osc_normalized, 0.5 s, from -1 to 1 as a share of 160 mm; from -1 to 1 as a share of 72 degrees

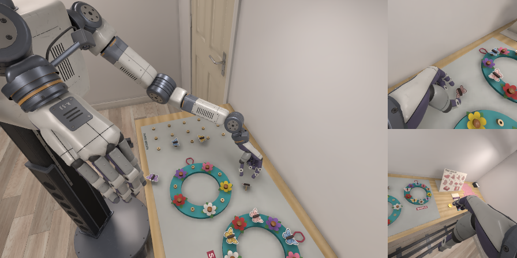R 450 -221 506, 0 0 -100, 98 -21 0, 96, tips 15 -12 123, 21 106 124, 4 106 125, -13 107 122, -28 104 102. L 701 172 69, -5 -55 -83, -94 -26 23, 22, tips 15 -21 125, 16 -72 126, 6 -44 74, -10 -40 66, -21 -39 59. Base. Camera 649 -390 800, -22 70 -68, 95 30 0

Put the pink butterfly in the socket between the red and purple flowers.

[0.000, 0.000, 0.000, 0.000, 0.000, 0.000, -1.00, 0.000, 0.000, 0.000, 0.000, 0.000, 0.000, 0.000, 0.000, 0.000, 0.000, 0.000, 0.000, 0.000, 0.000, 0.000, 0.036, -0.083, -0.076, 0.002, -0.003, -0.003, 0.53, 0.000, 0.000, 0.000, 0.000, 0.000, 0.000, 0.000, 0.000, 0.000, 0.000, 0.000, 0.000, 0.000, 0.000, 0.000, 0.000, 0.000, 0.000]
